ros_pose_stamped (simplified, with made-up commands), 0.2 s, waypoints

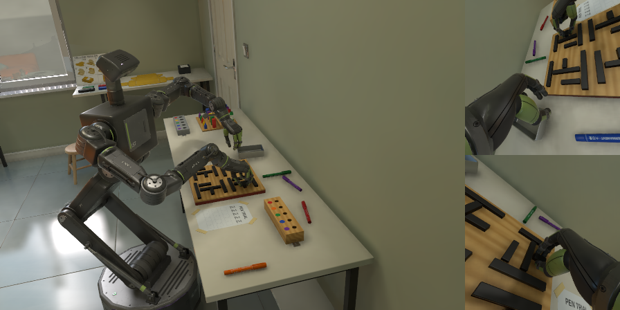R 529 94 37, 15 10 -98, 83 53 18, 10, tips 15 33 124, 24 58 126, 6 58 125, -10 43 56, -22 42 51. L 382 356 85, 0 0 -100, -92 40 0, 27, tips 14 -26 124, 24 -68 126, 7 -68 125, -10 -40 66, -21 -39 59. Base. Camera 1034 -1235 832, -35 84 -42, 93 35 -7
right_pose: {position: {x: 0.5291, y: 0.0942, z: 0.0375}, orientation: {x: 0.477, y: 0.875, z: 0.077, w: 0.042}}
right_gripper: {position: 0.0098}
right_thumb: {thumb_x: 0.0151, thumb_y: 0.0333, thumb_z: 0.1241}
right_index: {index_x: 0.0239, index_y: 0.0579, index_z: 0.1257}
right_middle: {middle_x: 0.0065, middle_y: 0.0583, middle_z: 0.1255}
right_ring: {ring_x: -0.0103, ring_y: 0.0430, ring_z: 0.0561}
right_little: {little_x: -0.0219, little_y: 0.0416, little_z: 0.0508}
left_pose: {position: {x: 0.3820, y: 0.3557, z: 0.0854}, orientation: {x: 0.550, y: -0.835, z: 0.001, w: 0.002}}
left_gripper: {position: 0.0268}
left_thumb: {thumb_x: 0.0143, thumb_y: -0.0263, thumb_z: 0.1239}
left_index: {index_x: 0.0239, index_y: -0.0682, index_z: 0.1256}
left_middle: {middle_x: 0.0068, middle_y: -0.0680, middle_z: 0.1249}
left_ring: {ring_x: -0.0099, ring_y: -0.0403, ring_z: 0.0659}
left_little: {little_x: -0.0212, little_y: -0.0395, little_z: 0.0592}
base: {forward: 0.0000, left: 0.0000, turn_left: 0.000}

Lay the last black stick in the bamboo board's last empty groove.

right_pose: {position: {x: 0.5304, y: 0.0953, z: 0.0340}, orientation: {x: 0.482, y: 0.875, z: 0.028, w: 0.017}}
right_gripper: {position: 0.0000}
right_thumb: {thumb_x: 0.0178, thumb_y: 0.0496, thumb_z: 0.1190}
right_index: {index_x: 0.0221, index_y: 0.0497, index_z: 0.1223}
right_middle: {middle_x: 0.0061, middle_y: 0.0503, middle_z: 0.1214}
right_ring: {ring_x: -0.0105, ring_y: 0.0433, ring_z: 0.0559}
right_little: {little_x: -0.0213, little_y: 0.0412, little_z: 0.0516}
left_pose: {position: {x: 0.3817, y: 0.3562, z: 0.0854}, orientation: {x: 0.550, y: -0.835, z: 0.001, w: 0.002}}
left_gripper: {position: 0.0266}
left_thumb: {thumb_x: 0.0144, thumb_y: -0.0261, thumb_z: 0.1239}
left_index: {index_x: 0.0232, index_y: -0.0685, index_z: 0.1256}
left_middle: {middle_x: 0.0068, middle_y: -0.0673, middle_z: 0.1249}
left_ring: {ring_x: -0.0100, ring_y: -0.0402, ring_z: 0.0654}
left_little: {little_x: -0.0209, little_y: -0.0395, little_z: 0.0594}
base: {forward: 0.0003, left: 0.0000, turn_left: -0.001}
